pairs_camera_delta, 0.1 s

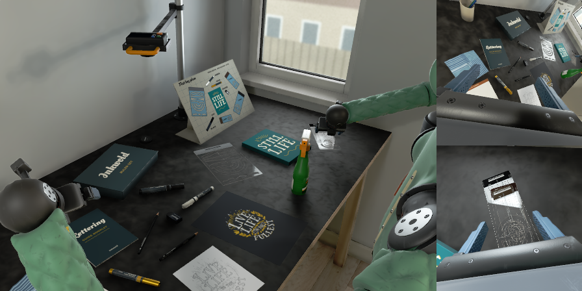R 495 -64 1778, 10 27 96, 99 8 -12, 89. L -321 127 847, -5 14 99, 93 -36 10, 110. Base. Camera 882, 1 -87 -50

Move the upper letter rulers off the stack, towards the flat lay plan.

R: position x=+1 y=+5 z=+29 rotation rx=+0.3 ry=-1.3 rz=-0.8 | L: position x=+0 y=+0 z=+0 rotation rx=+0.1 ry=+0.0 rz=+0.0 | base forward=+0 left=+0 turn_left=+0.0
